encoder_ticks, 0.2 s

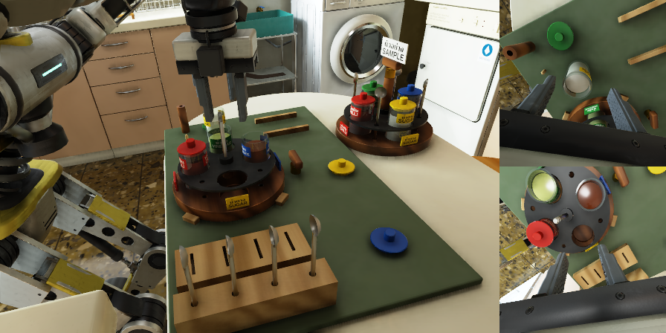R joints 127 35 -111 98 -59 85 -22, 431 -134 194, 1 7 -100, 98 -20 0, 44. L joints 126 35 -117 110 -64 77 -50, 397 131 137, 1 0 -100, 91 -43 0, 76. Torso joints 263. Base. Camera 464 -627 400, -1 85 -53, 100 -5 -8
3492,2452,784,3168,1375,3010,1801,44,3485,2448,722,3300,1322,2930,1478,76,263,0,0,2048

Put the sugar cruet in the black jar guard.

3452,2470,754,3102,1340,2969,1854,52,3471,2437,719,3330,1306,2902,1516,76,263,0,0,2048
